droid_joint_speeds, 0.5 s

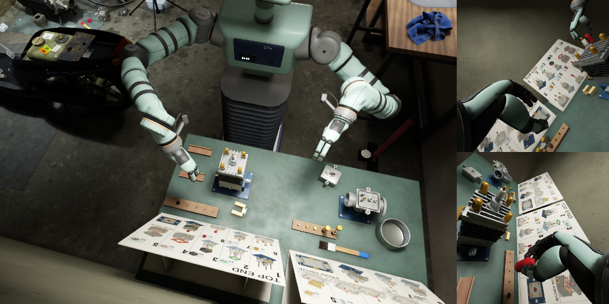R joints 103 54 -74 74 124 -70 9, 643 -107 198, 0 -1 -100, 62 79 0, 11, tips 12 25 104, 20 49 105, 5 50 105. L joints 39 64 7 132 85 -93 60, 508 259 242, 41 -13 -90, -86 26 -43, 37, tips 12 -14 105, 17 -64 105, 4 -64 106. Torso joints 182. Base. Camera 933 93 969, -45 -12 -89, -24 97 -1

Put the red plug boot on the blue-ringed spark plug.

[0.32, -0.22, 0.08, -0.04, 0.37, -0.33, -0.02, 1.00, -0.002, -0.009, 0.004, -0.001, 0.005, 0.002, 0.000, 0.004, 0.002, 0.00, -0.01, 0.00, 0.00, -0.01, 0.00, 0.00, 0.54, 0.000, 0.000, 0.000, 0.000, 0.000, 0.000, 0.000, 0.000, 0.000, 0.001, 0.000, 0.000, 0.000]
